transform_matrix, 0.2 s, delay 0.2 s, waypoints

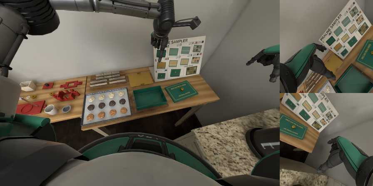R 450 -464 329, -7 -24 -97, 97 19 -12, 72, tips 15 -12 123, 15 106 124, 6 44 74, -10 40 66, -21 39 60. L 539 -33 317, 0 0 -100, -100 0 0, 96, tips 15 12 123, 23 -106 124, 6 -106 125, -10 -40 66, -21 -39 60. Base. Head 8 56. Camera 73 9 610, 55 8 -83, 14 -99 0
right matrix: -0.212 0.975 -0.069 0.450 0.951 0.190 -0.242 -0.464 -0.223 -0.117 -0.968 0.329; gripper: 0.072; thumb: 0.015 -0.012 0.123; index: 0.015 0.106 0.124; middle: 0.006 0.044 0.074; ring: -0.010 0.040 0.066; little: -0.021 0.039 0.060
left matrix: 0.000 -1.000 0.000 0.539 -1.000 0.000 0.001 -0.033 -0.001 0.000 -1.000 0.317; gripper: 0.096; thumb: 0.015 0.012 0.123; index: 0.023 -0.106 0.124; middle: 0.006 -0.106 0.125; ring: -0.010 -0.040 0.066; little: -0.021 -0.039 0.060
base: 0.000 0.000 0.000
head: 0.139 0.971

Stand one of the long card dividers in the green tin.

right matrix: -0.613 0.788 -0.049 0.508 0.712 0.525 -0.466 -0.446 -0.341 -0.321 -0.883 0.339; middle: 0.006 0.043 0.075; ring: -0.010 0.041 0.066; little: -0.020 0.038 0.060
left matrix: 0.000 -1.000 0.000 0.540 -1.000 0.000 0.000 -0.033 0.000 0.000 -1.000 0.316; middle: 0.005 -0.106 0.125; little: -0.020 -0.038 0.060
